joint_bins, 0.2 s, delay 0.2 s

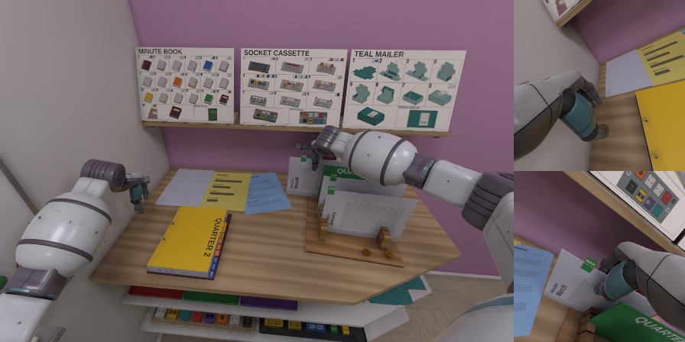R joints 64 65 -58 82 34 -59 64, 784 -642 186, 14 -11 -98, 78 -60 18, 0, tips 21 50 153, 34 67 154, 10 68 154. L joints 60 14 -37 72 25 -69 19, 896 64 157, 6 -2 -100, -98 20 -6, 52, tips 21 -22 153, 30 -94 154, 6 -94 154. Torso joints 555. Base. Head -26 34. Camera 126 -39 734, 75 -36 -56, -44 -90 0

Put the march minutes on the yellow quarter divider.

132 122 129 127 126 121 127 0 128 128 128 128 128 128 128 128 128 128 128 128 128 128 128 128 111 128 128 128 128 128 128 128 128 128 128 128 128 128 128 128
